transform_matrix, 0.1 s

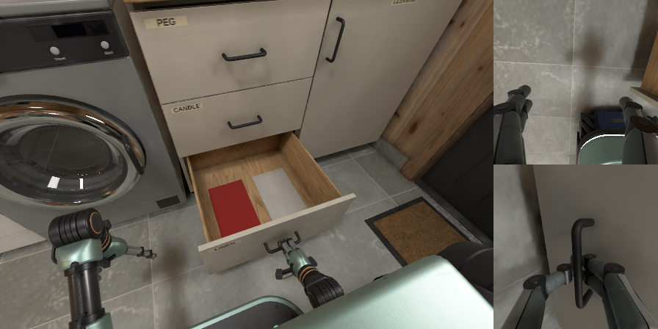R 351 -245 207, 81 0 -59, 59 1 81, 0, tips 0 -1 142, 12 1 144, -12 1 144. L 432 237 295, 0 0 -100, 0 -100 0, 126, tips 0 75 145, 12 -74 147, -12 -74 147. Base. Head -20 48. Camera 125 -27 950, 63 -23 -74, -34 -94 0
right matrix: -0.006 0.588 0.809 0.351 1.000 0.006 0.004 -0.245 -0.002 0.809 -0.588 0.207; gripper: 0.000; thumb: 0.000 -0.001 0.142; index: 0.012 0.001 0.144; middle: -0.012 0.001 0.144
left matrix: 1.000 0.000 -0.002 0.432 0.000 -1.000 0.001 0.237 -0.002 -0.001 -1.000 0.295; gripper: 0.126; thumb: 0.000 0.075 0.145; index: 0.012 -0.074 0.147; middle: -0.012 -0.074 0.147
base: 0.000 0.000 0.000
head: -0.348 0.838

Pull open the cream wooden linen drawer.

right matrix: -0.006 0.589 0.808 0.350 1.000 0.006 0.004 -0.245 -0.002 0.808 -0.589 0.208; gripper: 0.001; thumb: 0.000 -0.015 0.145; index: 0.012 0.013 0.146; middle: -0.012 0.013 0.146
left matrix: 1.000 0.000 -0.001 0.432 0.000 -1.000 0.002 0.237 -0.001 -0.002 -1.000 0.295
